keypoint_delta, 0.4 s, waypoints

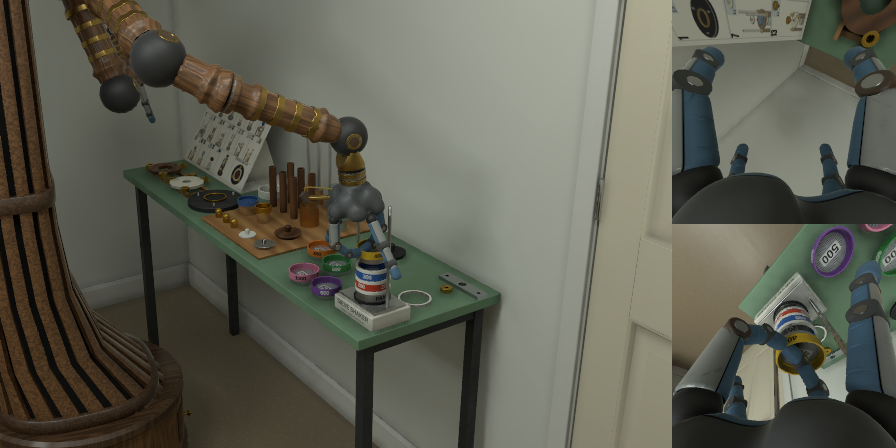R 56 794 1780, 10 99 7, 82 -12 56, 0, tips 0 -8 162, 122 0 175, 0 9 162, -129 0 171. L -618 705 2906, 19 82 54, 12 53 -84, 195, tips 0 110 179, 110 0 179, 0 -110 179, -110 0 179. Base. Camera 951, 0 37 93, 100 0 0

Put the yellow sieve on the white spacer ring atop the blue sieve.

R500505500499500500499500500t500506495i506500496m500490492r500500500 L500500500 B500500500
